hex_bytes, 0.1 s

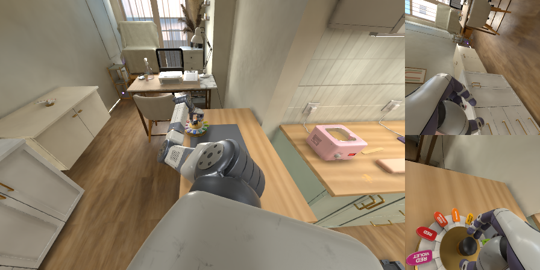R -46 555 756, 0 100 0, 66 0 75, 44, tips 14 17 124, 24 76 125, 6 76 125, -10 40 62, -22 39 57. L -511 316 -281, -57 82 2, 6 6 -100, 12, tips 15 -28 125, 16 -66 126, 7 -43 74, -10 -40 66, -22 -39 59. Base. Head -73 42. Camera 640, 0 67 74, 100 0 0

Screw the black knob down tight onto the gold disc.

7F88077A68008008008DE80080080080080080080080080080080780C800800800800800800800800800E10800800800800800800800800800800800800800800800800800800800800
